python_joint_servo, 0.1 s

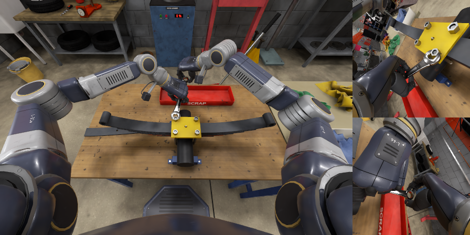R joints 30 75 -73 79 71 -57 -19, 617 -45 215, 27 -1 -96, 49 86 13, 21, tips 15 27 125, 24 63 125, 6 62 125, -10 43 56, -22 41 51. L joints 26 81 -89 77 108 -57 -68, 520 -14 163, 25 -9 -96, 28 96 -2, 0, tips 18 -42 106, 19 -53 107, 6 -45 63, -10 -43 56, -22 -42 51. Torso joints 594. Base. Head 0 56. Camera 106 0 643, 56 0 -83, 0 -100 0
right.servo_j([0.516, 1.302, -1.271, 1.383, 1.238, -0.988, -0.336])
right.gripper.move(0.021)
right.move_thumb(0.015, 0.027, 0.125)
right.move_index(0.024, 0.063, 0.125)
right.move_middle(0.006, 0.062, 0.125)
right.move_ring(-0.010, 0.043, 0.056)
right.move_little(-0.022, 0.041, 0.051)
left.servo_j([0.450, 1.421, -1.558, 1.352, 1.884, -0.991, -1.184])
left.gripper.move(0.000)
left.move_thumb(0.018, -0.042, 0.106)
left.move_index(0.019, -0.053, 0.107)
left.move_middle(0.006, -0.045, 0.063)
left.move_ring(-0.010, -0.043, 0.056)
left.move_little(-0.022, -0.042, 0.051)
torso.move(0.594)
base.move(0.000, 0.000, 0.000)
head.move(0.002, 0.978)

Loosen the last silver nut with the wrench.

right.servo_j([0.525, 1.297, -1.273, 1.399, 1.232, -0.991, -0.330])
right.gripper.move(0.005)
right.move_thumb(0.016, 0.035, 0.123)
right.move_index(0.023, 0.058, 0.124)
right.move_middle(0.006, 0.061, 0.125)
right.move_ring(-0.010, 0.043, 0.055)
right.move_little(-0.021, 0.041, 0.051)
left.servo_j([0.454, 1.419, -1.561, 1.366, 1.878, -0.986, -1.176])
left.move_thumb(0.019, -0.047, 0.103)
left.move_index(0.020, -0.048, 0.105)
left.move_ring(-0.011, -0.043, 0.056)
left.move_little(-0.021, -0.041, 0.051)
